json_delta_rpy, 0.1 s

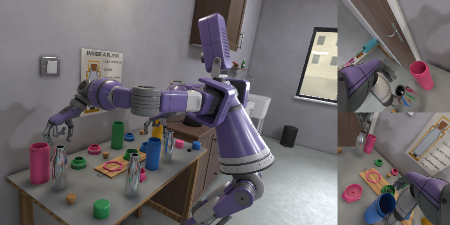R 307 170 189, 0 0 -100, 96 26 0, 85, tips 15 -3 124, 24 97 126, 6 97 125, -10 40 66. L 486 573 211, 0 0 -100, -25 -97 0, 48, tips 15 -15 125, 24 -78 126, 7 -78 125, -10 -41 66. Base. Camera -246 1052 571, 47 -85 -24, -85 -51 13

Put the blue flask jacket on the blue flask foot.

{"right": {"position": {"x": -0.1, "y": 0.4, "z": -9.0}, "rotation": {"roll": -0.1, "pitch": -0.1, "yaw": -0.6}, "grip": 0.88, "middle": {"middle_x": -0.1, "middle_y": -1.2, "middle_z": 0.0}}}
